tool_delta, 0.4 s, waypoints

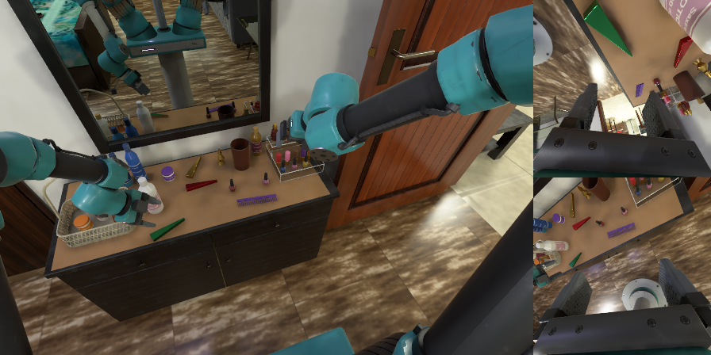R 83 441 527, -21 87 45, 98 21 7, 94. L -368 723 506, 45 85 29, 8 -36 93, 64. Camera 868, 0 74 67, 100 0 0

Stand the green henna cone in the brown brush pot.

L519504529493495441500
